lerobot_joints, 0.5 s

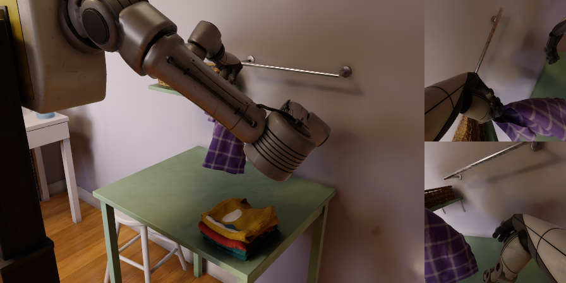R joints 16 55 -28 98 93 -32 17, 620 -287 228, -2 77 -64, 100 7 6, 70, tips 12 8 134, 25 94 135, 6 94 135, -11 94 131. L joints 73 13 -78 102 23 -107 70, 612 -95 392, 25 40 -88, -95 30 -13, 0, tips 18 -45 135, 26 -56 136, 6 -54 137, -11 -51 131. Torso joints 906. Base. Camera -352 -831 662, 72 59 -36, 64 -77 0
{"right_j1.pos": 15.8, "right_j2.pos": 54.8, "right_j3.pos": -27.9, "right_j4.pos": 98.0, "right_j5.pos": 93.1, "right_j6.pos": -31.9, "right_j7.pos": 17.0, "right_grip.pos": 68, "right_thumb_x.pos": 11.5, "right_thumb_y.pos": 7.6, "right_thumb_z.pos": 134.1, "right_index_x.pos": 25.0, "right_index_y.pos": 93.6, "right_index_z.pos": 135.4, "right_middle_x.pos": 6.2, "right_middle_y.pos": 94.0, "right_middle_z.pos": 135.0, "right_ring_x.pos": -11.2, "right_ring_y.pos": 94.5, "right_ring_z.pos": 131.4, "left_j1.pos": 73.1, "left_j2.pos": 13.2, "left_j3.pos": -78.0, "left_j4.pos": 102.5, "left_j5.pos": 23.0, "left_j6.pos": -106.9, "left_j7.pos": 69.7, "left_grip.pos": 0, "left_thumb_x.pos": 17.6, "left_thumb_y.pos": -45.1, "left_thumb_z.pos": 134.8, "left_index_x.pos": 25.6, "left_index_y.pos": -56.1, "left_index_z.pos": 136.3, "left_middle_x.pos": 6.4, "left_middle_y.pos": -54.3, "left_middle_z.pos": 136.6, "left_ring_x.pos": -11.2, "left_ring_y.pos": -51.0, "left_ring_z.pos": 131.3, "t1.pos": 906.0, "forward.pos": 0.0, "left.pos": 0.0, "turn_left.pos": 0.0}

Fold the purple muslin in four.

{"right_j1.pos": 15.8, "right_j2.pos": 54.8, "right_j3.pos": -27.9, "right_j4.pos": 98.0, "right_j5.pos": 93.1, "right_j6.pos": -31.8, "right_j7.pos": 16.9, "right_grip.pos": 68, "right_thumb_x.pos": 11.5, "right_thumb_y.pos": 7.7, "right_thumb_z.pos": 134.1, "right_index_x.pos": 25.1, "right_index_y.pos": 94.0, "right_index_z.pos": 135.1, "right_middle_x.pos": 6.3, "right_middle_y.pos": 94.1, "right_middle_z.pos": 134.8, "right_ring_x.pos": -11.3, "right_ring_y.pos": 94.7, "right_ring_z.pos": 131.2, "left_j1.pos": 84.3, "left_j2.pos": 9.2, "left_j3.pos": -88.4, "left_j4.pos": 95.3, "left_j5.pos": 35.2, "left_j6.pos": -108.8, "left_j7.pos": 70.7, "left_grip.pos": 0, "left_thumb_x.pos": 21.4, "left_thumb_y.pos": -76.7, "left_thumb_z.pos": 119.9, "left_index_x.pos": 19.9, "left_index_y.pos": -36.1, "left_index_z.pos": 127.0, "left_middle_x.pos": 5.5, "left_middle_y.pos": -42.4, "left_middle_z.pos": 130.4, "left_ring_x.pos": -11.2, "left_ring_y.pos": -51.0, "left_ring_z.pos": 131.3, "t1.pos": 906.6, "forward.pos": 0.1, "left.pos": 0.1, "turn_left.pos": 0.0}
